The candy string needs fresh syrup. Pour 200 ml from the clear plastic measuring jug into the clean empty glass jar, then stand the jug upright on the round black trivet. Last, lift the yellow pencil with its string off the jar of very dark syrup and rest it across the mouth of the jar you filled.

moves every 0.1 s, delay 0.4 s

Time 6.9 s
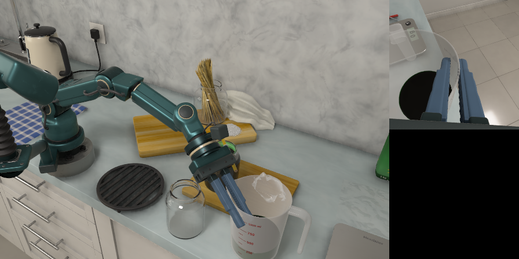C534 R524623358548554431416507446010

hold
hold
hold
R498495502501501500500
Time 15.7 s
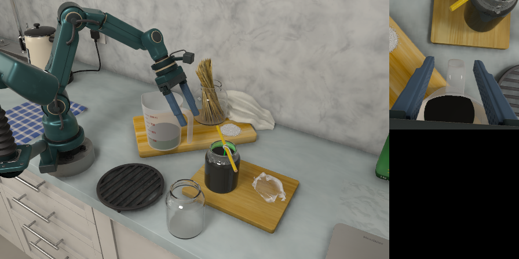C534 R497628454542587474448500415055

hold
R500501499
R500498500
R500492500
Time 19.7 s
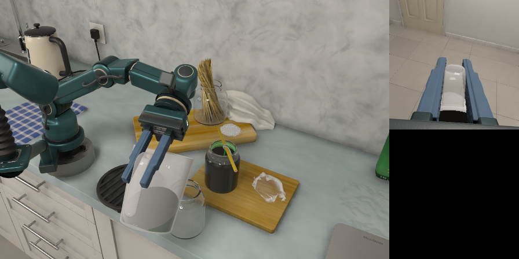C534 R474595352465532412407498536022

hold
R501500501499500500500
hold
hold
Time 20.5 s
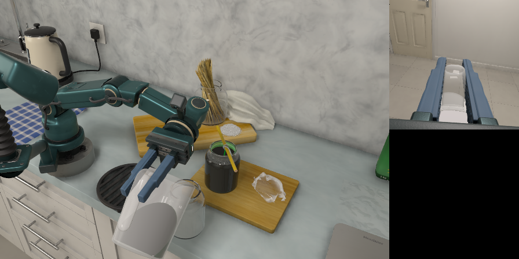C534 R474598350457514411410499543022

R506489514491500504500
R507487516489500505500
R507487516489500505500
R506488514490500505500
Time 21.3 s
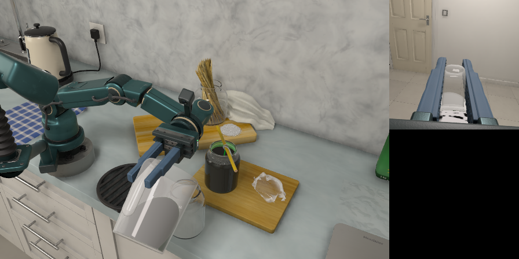C534 R476594355457500410410500543022

R504491509493500504500
R504491510493500504500
R504491510492500504500
R505492510492500503500
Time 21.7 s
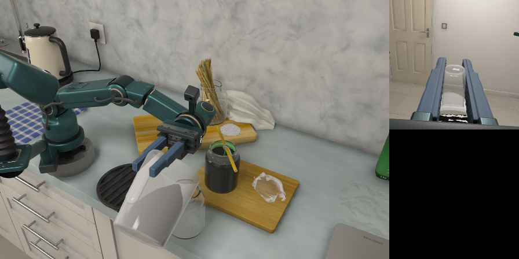C534 R478591358457490410410500543022

R505492510492500503500
R505492510493500503500
R504493509493500504500
R503493508494500503500
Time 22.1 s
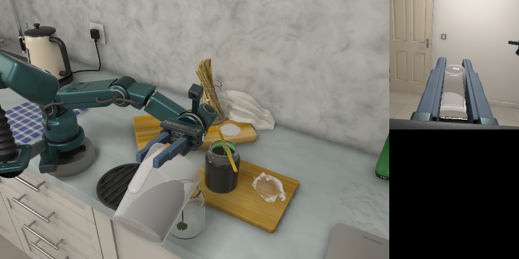C534 R479588361458481411410500543022

R502495506495500502500
hold
hold
hold
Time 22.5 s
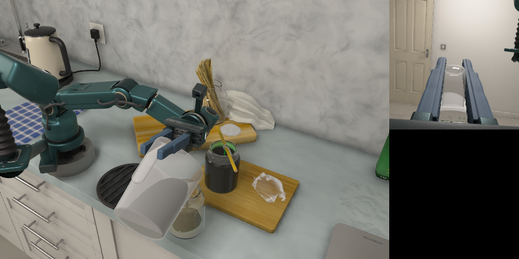C534 R481586364459473413410500543022

hold
hold
hold
hold
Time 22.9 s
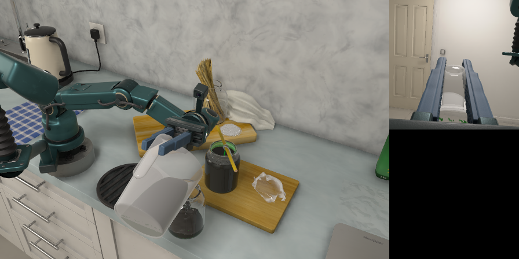C534 R481585365459470414410500543022

hold
hold
hold
hold
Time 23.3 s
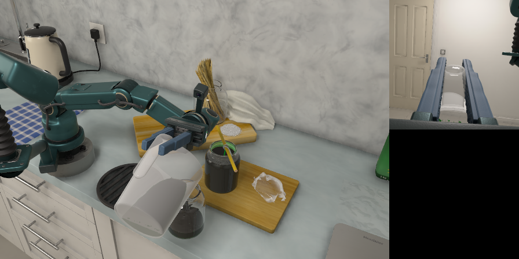C534 R481585365459470414410500543022

hold
R501499501499500501500
R501498502498500501500
R502497504497501502500
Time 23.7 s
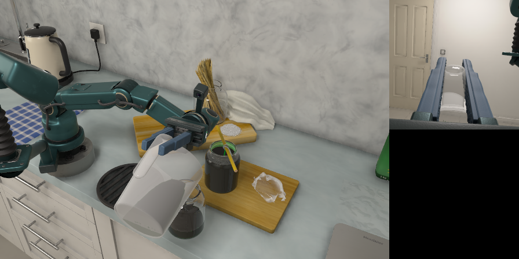C534 R481585365459470414410500543022

R503496506496500502500
R503496506495500502500
R503496505
R502497503497500501500
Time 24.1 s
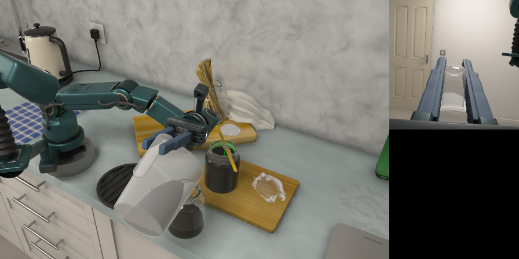C534 R482585366459469414410500543022

R501498502
hold
hold
hold
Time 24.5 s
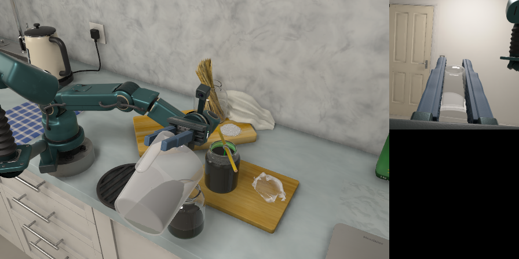C534 R482584367460464416410500543022

hold
hold
hold
hold
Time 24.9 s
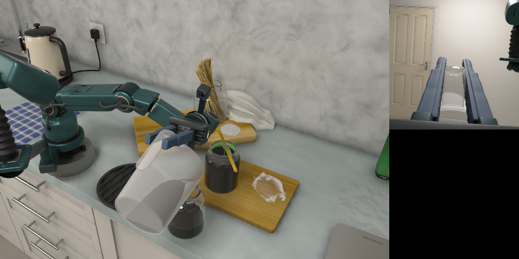C534 R483584368460463416410500543022

hold
hold
hold
R501499501499500501500
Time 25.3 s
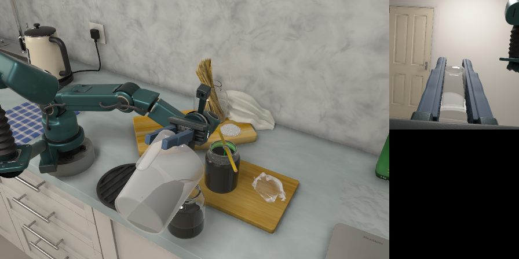C534 R483584368460464416410500543022

R501498503498500501500
hold
hold
R499501497502500499500
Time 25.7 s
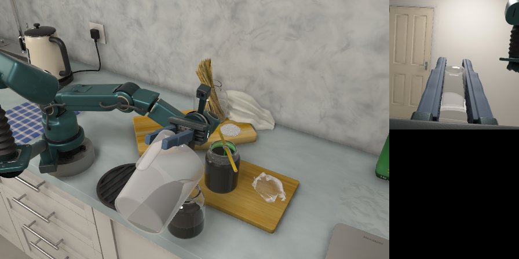C534 R483584368460464416410500543022

R496504492505500498500
R493509485510500495500
R490513479514500494500
R489515476517500492500
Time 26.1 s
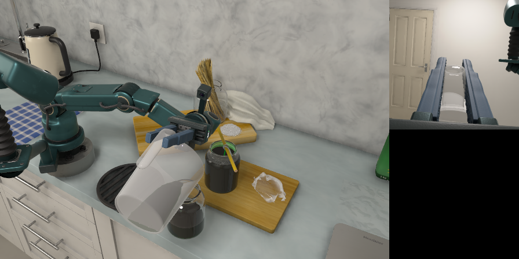C534 R483584369460462417410500543022

R489518476518500492500
R489519477518500491500
R490519479517500492500
R492516483514500493500
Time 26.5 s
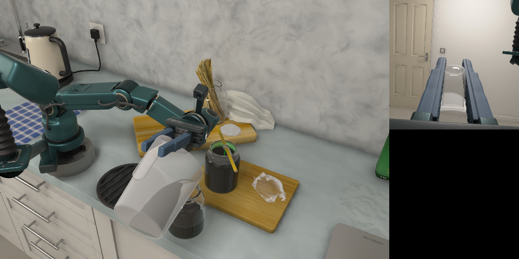C534 R481586364458473413410500543022

R494512487510500495500
hold
hold
hold
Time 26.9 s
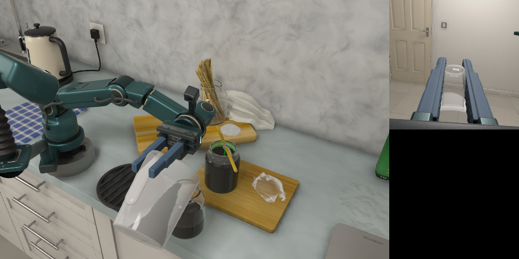C534 R477592357457494410410500543022

R500500499501500500500
hold
hold
R500500500
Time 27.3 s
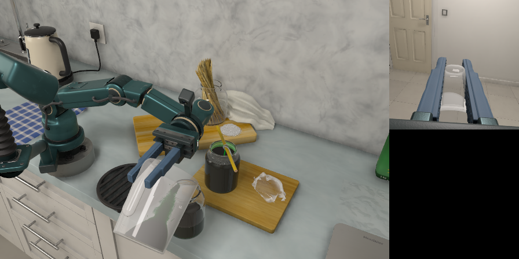C534 R476594354457501410410500543022

hold
hold
hold
hold
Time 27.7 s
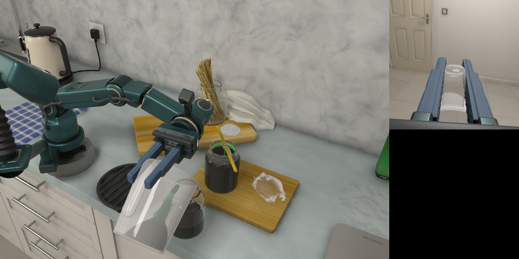C534 R476595354457502410410500543022

hold
hold
hold
hold
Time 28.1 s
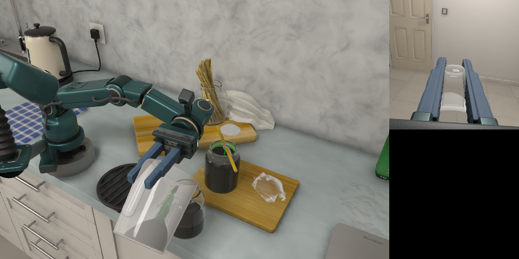C534 R476595354457502410410500543022

hold
hold
hold
hold
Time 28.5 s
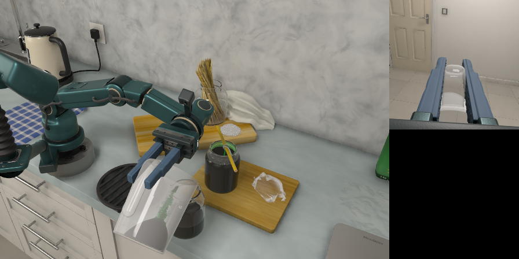C534 R476595354457502410410500543022

hold
hold
R499501498502500499500
R497503495504500498500
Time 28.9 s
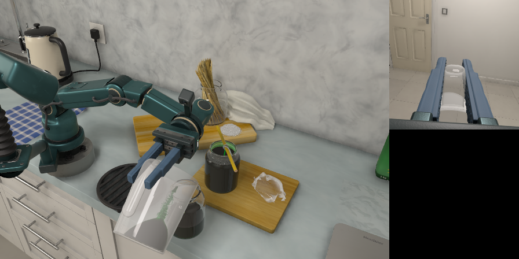C534 R476595354457502410410500543022

R495507489507500496500
R492512485511500495500
R490519483516499493500
R489524485521498491500
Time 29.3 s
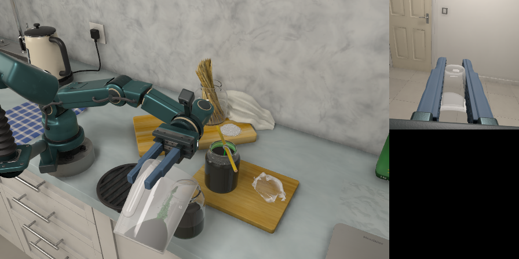C534 R476595354457503410410500543022

R486525492525497489500
R484523500527495489500
R481520509527492490500
R479518517526490491500
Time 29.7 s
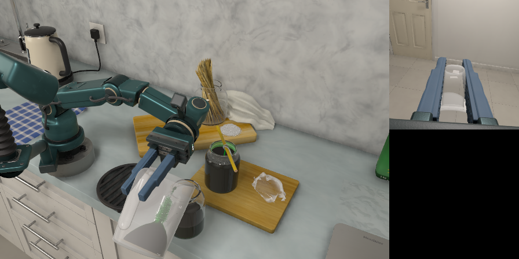C534 R474599350458517411410500543022

R477519526525487493500
R478520534524485494500
R482524545523482495500
R488527555523480495500
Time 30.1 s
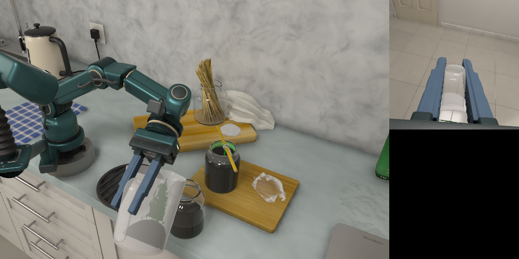C534 R469606349466545417407499537022

R495530562521479496500
R499530565520479498500
R501530564517479499500
R501528559515480500500
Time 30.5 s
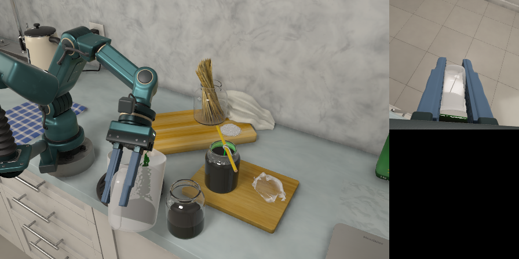C534 R463612360483566427402498520022

R501527552513482500500
R500525543511485501500
R500524532508488501500
R500523522505492501500
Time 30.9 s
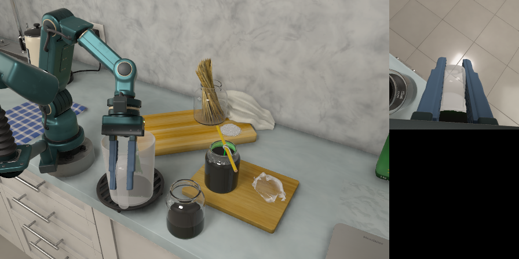C534 R462621379501580440400499498022

R500521512503495501500
R499519507
R499514503
R499510501
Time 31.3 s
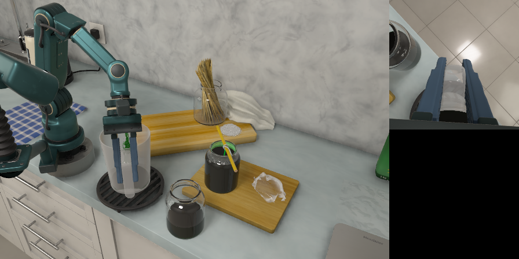C534 R463629392510585449402500482022

R500506501
hold
hold
hold
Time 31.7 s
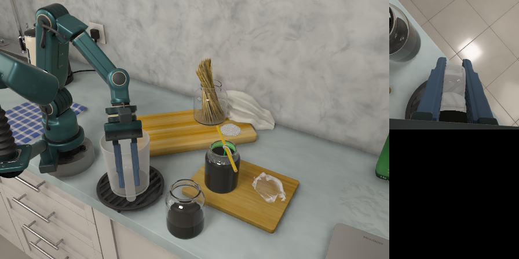C534 R462635394511586450402500479022

hold
hold
hold
hold
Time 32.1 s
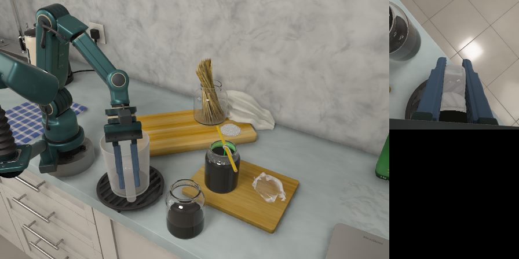C534 R462635394511587451402500478022

hold
hold
R500503500500500500510
hold
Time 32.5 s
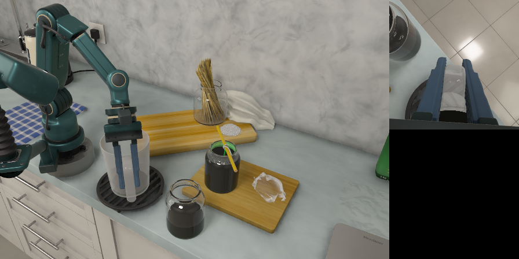C534 R462635394511587451402500478022

hold
hold
R500497500
R500491501
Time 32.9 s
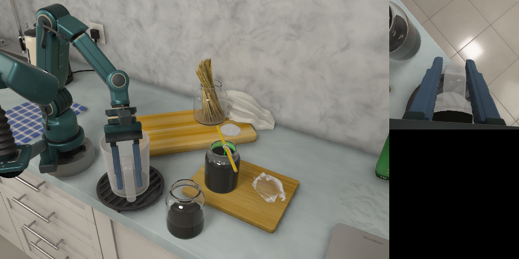C534 R462636394511587452402500478032

R500479502
R499462503499500500500
R505452507500500499500
R521453512502500495500
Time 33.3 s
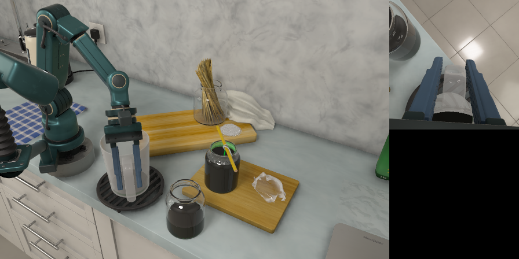C534 R462636394511587451402500478032

R540464516505500490500
R558478519506500486500
R568490519507501483500
R574498520507501481500
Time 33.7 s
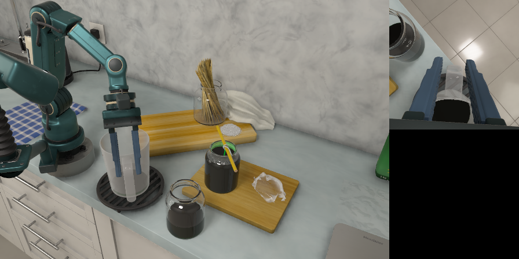C534 R463625395511586451402501479032

R576502520507501480500
R578503520507501480500
R576503520507501480500
R570503519507500481500
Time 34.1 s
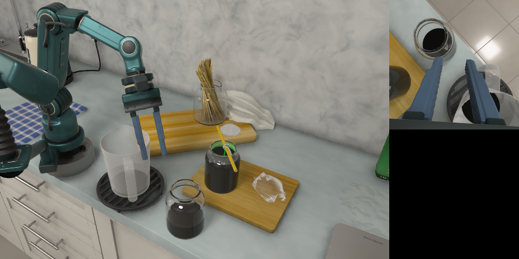C534 R480617401523587456403516480032

R560503516506500484500
R545502513505500487500
R531501508503500491500
hold
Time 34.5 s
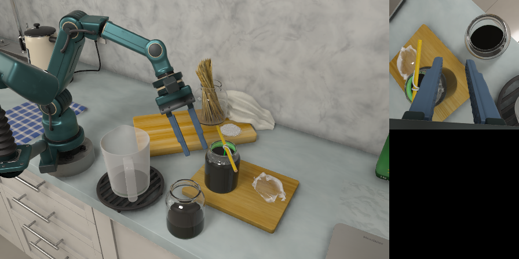C534 R503618407540583462408536483032

R508500502
R503500501
hold
hold
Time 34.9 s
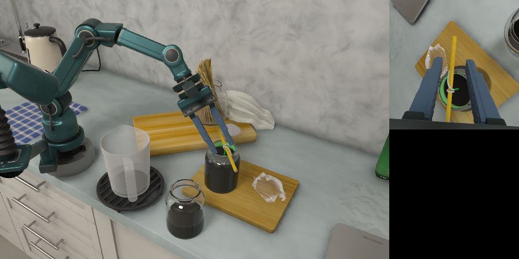C534 R517619411550579466414548485032

R501505500
R503511499
R506518497
R509523496
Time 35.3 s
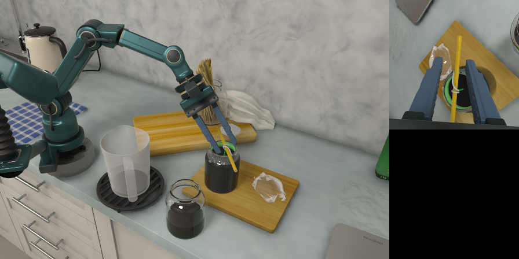C534 R518619411552579466415550485032

R510523495
R510521494
R508515495
R505511496
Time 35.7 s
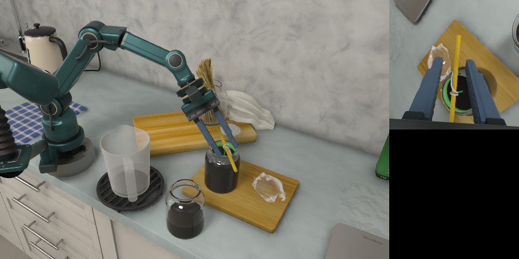C534 R520622410552579466415550485032

hold
hold
hold
R500500500500500500468
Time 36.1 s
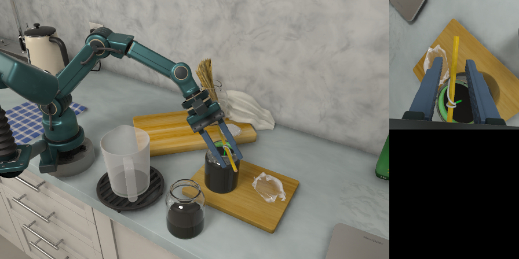C534 R522628409552579466414550485032

hold
hold
hold
R500499500
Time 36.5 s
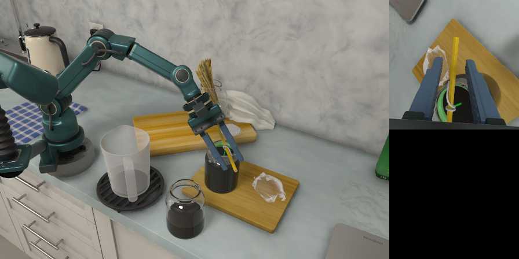C534 R523629408552578466415550485032

R500495500
R500489500
R500477500
R500466501
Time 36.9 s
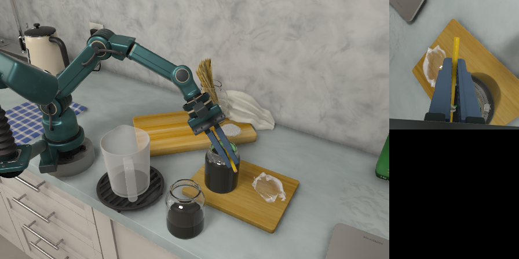C534 R523629408552578466415550485006

R500457501
R500452501
R500454500
R500460500
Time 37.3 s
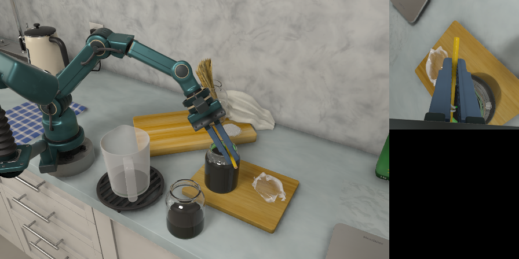C534 R523625408552578466415550485006

R500470500
R500480500
R500489500
hold
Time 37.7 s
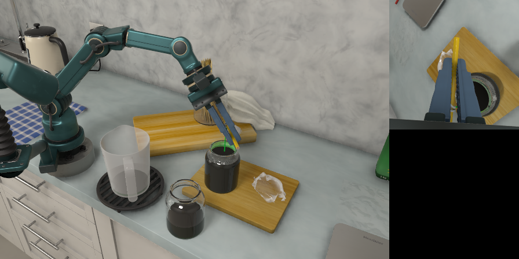C534 R523611408552578466415550485006

hold
R500499500
hold
hold
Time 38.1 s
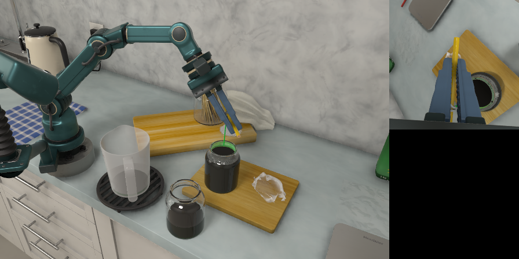C534 R523605409552579466415550485006

hold
hold
hold
hold
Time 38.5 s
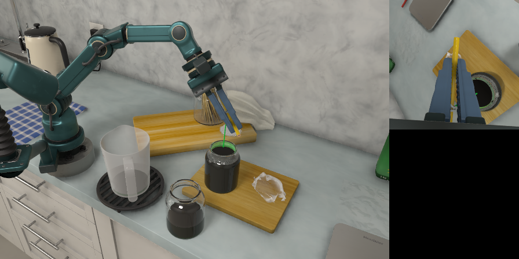C534 R523604409552579466415550485006

hold
hold
hold
hold
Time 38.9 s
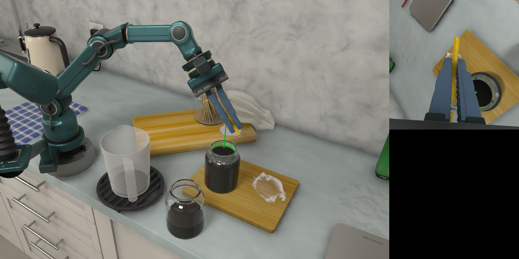C534 R523604409552578466415550485006

hold
hold
hold
hold
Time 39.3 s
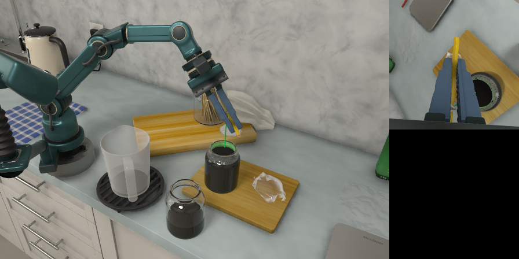C534 R523604409552578466415550485006

hold
hold
hold
hold
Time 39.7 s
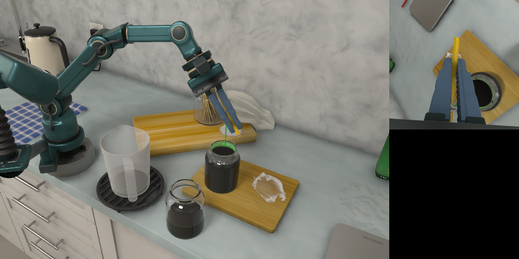C534 R523604409552578466415550485006

hold
hold
hold
hold
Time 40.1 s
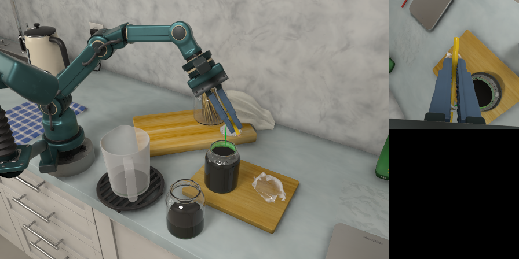C534 R523604409552578466415550485006

R498496499501500499500
R495491496
R489484491
R483479484500500499500
